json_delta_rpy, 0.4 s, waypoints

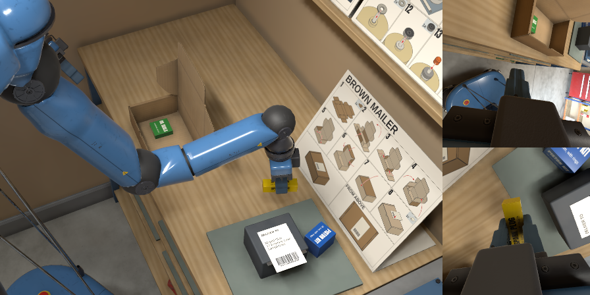R 495 -491 121, 7 -8 -99, -78 -62 0, 23. L 446 167 149, 17 -71 -68, -38 -68 62, 0. Base. Camera -300 -894 1255, 53 39 -75, 60 -80 1

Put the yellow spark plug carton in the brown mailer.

{"right": {"position": {"x": -48.5, "y": 138.5, "z": 1.2}, "rotation": {"roll": 0.1, "pitch": 0.3, "yaw": 9.6}, "grip": 0.19}, "left": {"position": {"x": -0.1, "y": 0.1, "z": 0.1}, "grip": 0.01}, "base": {"forward": -0.1, "left": -0.1, "turn_left": 0.0}}
